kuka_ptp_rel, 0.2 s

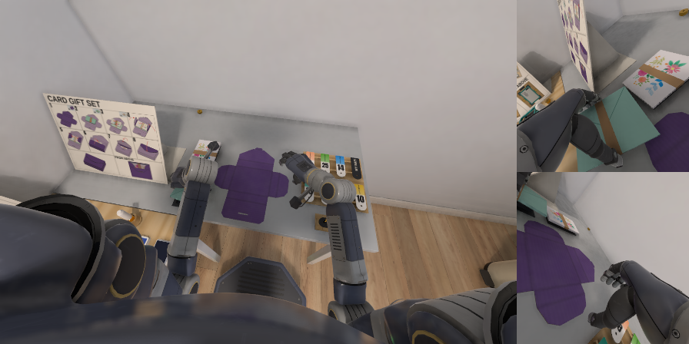R joints -20 2 7 106 25 -54 -37, 482 -36 75, 36 15 -92, 67 65 36, 65, tips 15 6 124, 21 85 125, 4 87 125, -12 87 121, -27 88 110. L joints 19 0 -21 115 -37 -99 72, 383 307 54, 11 -1 -99, -19 -98 -1, 96, tips 15 15 122, 21 -108 123, 4 -108 124, -12 -109 120, -28 -101 104. Torso joints 556. Base. Head 10 57. Camera 101 12 643, 53 9 -84, 17 -98 0

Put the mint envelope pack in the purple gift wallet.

R: PTP_REL {A1 0.35, A2 -0.14, A3 0.33, A4 0.05, A5 1.09, A6 -0.03, A7 -1.30}
R: GRIP(58.5)
R: SET_thumb({thumb_x 0.0, thumb_y 6.1, thumb_z 0.0})
R: SET_index({index_x 0.0, index_y -4.2, index_z 0.0})
R: SET_middle({middle_x 0.0, middle_y -1.2, middle_z 0.0})
L: PTP_REL {A1 -1.34, A2 -1.07, A3 -0.98, A4 0.81, A5 1.37, A6 3.08, A7 -4.20}
L: GRIP(93.2)
